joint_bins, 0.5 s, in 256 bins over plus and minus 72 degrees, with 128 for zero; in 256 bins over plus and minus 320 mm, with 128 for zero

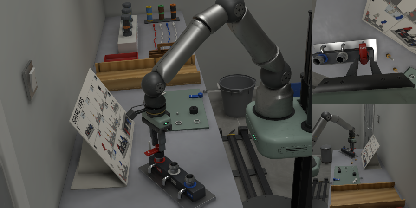R joints -30 31 2 94 -1 55 0, 507 286 914, 1 0 -100, 53 -85 0, 34. Torso joints 457. Base. Camera 488 1516 1710, 1 -89 -46, -100 3 -8

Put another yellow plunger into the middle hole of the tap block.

138 125 127 131 129 130 117 56 128 128 128 128
